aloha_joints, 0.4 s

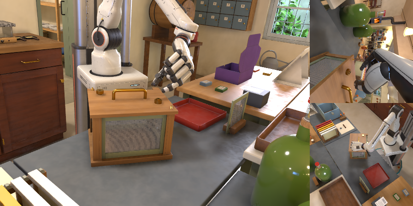R joints -31 8 125 -94 70 42, 548 32 990, 1 -77 -64, 100 2 -1, 27, tips 22 33 176, 21 100 178, 9 62 106, -14 57 94, -30 55 84. Torso joints 496. Base. Camera 1295 -445 1282, -79 48 -38, 49 87 8
[-0.543, 0.140, 2.189, -1.634, 1.223, 0.731, 0.19, 0.022, 0.033, 0.176, 0.021, 0.100, 0.178, 0.009, 0.062, 0.106, -0.014, 0.057, 0.094, -0.030, 0.055, 0.084, 0.496, 0.000, 0.000, 0.000]

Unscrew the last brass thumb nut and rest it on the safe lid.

[-0.607, 0.273, 2.159, -1.793, 1.428, 0.691, 0.19, 0.022, 0.033, 0.176, 0.021, 0.101, 0.178, 0.009, 0.062, 0.106, -0.015, 0.057, 0.094, -0.029, 0.055, 0.084, 0.496, 0.000, 0.000, 0.000]
